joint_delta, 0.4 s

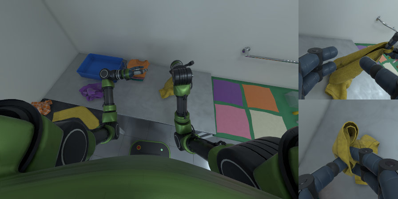R joints -18 11 131 -15 -78 158, 580 -150 268, 49 -32 -81, -83 -45 -33, 0, tips 0 -7 146, 12 5 147, -12 6 147. L joints 12 11 101 104 -96 55, 594 90 266, 56 -81 -20, -65 -57 51, 30, tips 0 24 145, 12 -22 146, -12 -23 147. Torso joints 598. Base. Head 5 62. Camera 97 6 784, 47 4 -88, 9 -100 0

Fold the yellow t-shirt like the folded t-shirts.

R522457413524614562500t500519490i500484492m500484493 L505516520431500659499t500500500i500500500m500501500 B500500500
